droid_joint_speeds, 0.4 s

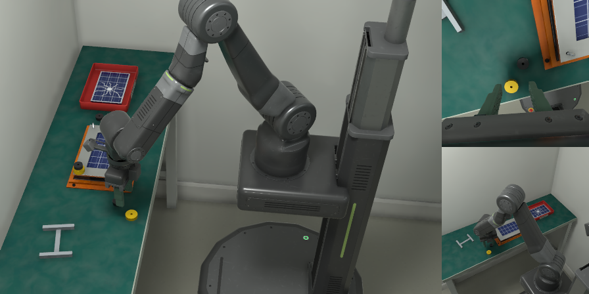R joints -34 41 99 0 41 46, 464 189 67, 0 -1 -100, -20 -98 1, 46. Torso joints 409. Base. Camera 167 1401 1376, 3 -74 -68, -100 -8 4

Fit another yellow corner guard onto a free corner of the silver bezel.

[-0.11, 0.08, 0.08, 0.00, -0.16, -0.62, 0.58, 0.000, 0.000, 0.000, 0.000]
